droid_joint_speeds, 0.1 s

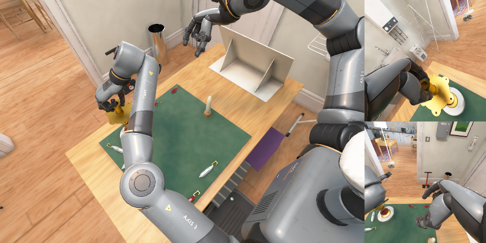R joints 121 80 -85 88 -76 75 -110, 573 -135 421, 12 47 -88, 93 -37 -8, 33, tips 17 13 123, 27 80 125, 6 44 75, -13 40 67. L joints 98 33 -73 60 63 -110 104, 713 143 254, 0 0 -100, -42 -91 0, 23, tips 16 -23 123, 25 -63 125, 6 -63 125, -13 -40 61. Torso joints 584. Camera 240 243 762, 39 -37 -84, -72 -70 -3

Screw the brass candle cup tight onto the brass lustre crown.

[0.01, 0.00, 0.01, -0.02, 0.01, 0.02, -0.01, 0.66, 0.000, 0.000, 0.000, 0.000, 0.000, 0.000, 0.000, 0.000, 0.000, 0.000, 0.000, 0.000, -0.10, 0.79, -0.02, 1.05, 0.21, 0.96, -1.18, 0.91, 0.000, 0.000, 0.000, 0.000, 0.000, 0.000, 0.000, 0.000, 0.000, 0.000, 0.000, 0.000, -0.011]
